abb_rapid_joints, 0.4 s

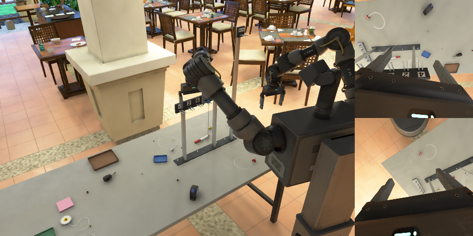R joints 147 -2 -135 107 -30 43 -160, 455 -44 409, 0 0 -100, 0 100 0, 110. L joints -31 147 32 92 -73 45 131, 509 404 473, 0 0 -100, 0 100 0, 110. Torso joints 770. Base. Camera -731 804 1194, 82 -21 -53, -27 -96 -4
T_ROB_R: MoveAbsJ [147.1,-2.0,-134.6,107.2,-30.0,43.0,-160.4], vmax, fine, tool0;
T_ROB_R: g_MoveTo 110.0;
T_ROB_L: MoveAbsJ [-30.8,146.7,32.4,92.0,-73.2,45.3,130.6], vmax, fine, tool0;
T_ROB_L: g_MoveTo 110.0;
Set_torso [769.5];
Set_base [0.0,0.0,0.0];

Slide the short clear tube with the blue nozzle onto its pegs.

T_ROB_R: MoveAbsJ [145.9,-2.6,-134.2,104.6,-30.5,45.9,-158.2], vmax, fine, tool0;
T_ROB_L: MoveAbsJ [-30.9,146.7,32.4,91.8,-73.1,45.4,130.5], vmax, fine, tool0;
